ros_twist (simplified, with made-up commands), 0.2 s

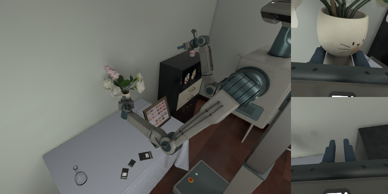R 712 -177 1341, 90 8 -43, 8 -100 -2, 18. L 762 340 1020, 85 -51 -16, -52 -86 0, 53. Camera -69 803 1715, 64 -50 -58, -62 -78 0

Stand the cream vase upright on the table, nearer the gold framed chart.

right_twist: {linear: {x: 0.000, y: 0.000, z: 0.000}, angular: {x: 0.00, y: 0.00, z: 0.00}}
right_gripper: {position: 0.018}
left_twist: {linear: {x: 0.017, y: 0.204, z: -0.104}, angular: {x: -0.01, y: 0.00, z: 0.31}}
left_gripper: {position: 0.043}
